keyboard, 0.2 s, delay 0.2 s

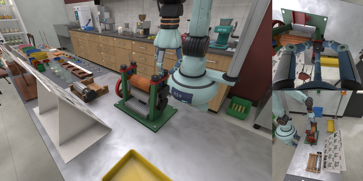R 108 195 465, 0 100 1, 44 0 -90, 34, tips 0 -25 146, 21 12 146, -21 13 147. Base. Camera 424, -1 52 85, 100 1 0

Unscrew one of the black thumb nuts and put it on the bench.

> e26 j1
